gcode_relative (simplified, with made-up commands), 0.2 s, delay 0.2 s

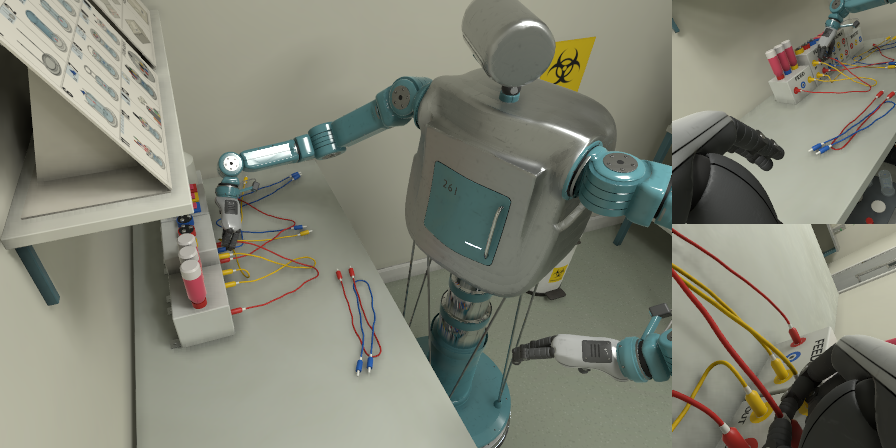R 491 -472 92, 37 -7 -93, 38 92 8, 0, tips 19 37 104, 20 51 106, 7 45 63. L 289 328 251, -18 -34 -92, -64 75 -15, 96, tips 15 12 123, 21 -106 124, 4 -106 125. Base. Camera 900 455 978, -51 -58 -64, -75 66 0

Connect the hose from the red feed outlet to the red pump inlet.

T1 G91 G1 X-6.0 Y3.3 Z-1.3 A0.0 B0.0 C0.0 S0.1
M100 (base) 0.5 -0.2 0.1
